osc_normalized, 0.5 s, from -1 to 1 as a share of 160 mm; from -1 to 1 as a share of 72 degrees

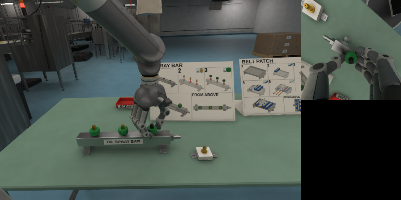R 589 93 100, 0 0 -100, -87 50 0, 32, tips 0 -28 175, 30 25 177, 0 27 178, -30 25 177. Base. Camera 136 -179 458, 78 47 -42, 50 -86 -4

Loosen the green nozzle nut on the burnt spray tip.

[0.008, 0.001, 0.000, 0.003, -0.002, 0.205, 0.80, 0.000, 0.053, -0.017, 0.000, -0.047, -0.004, 0.000, -0.050, -0.013, 0.000, -0.047, -0.004, 0.000, 0.000, 0.000]
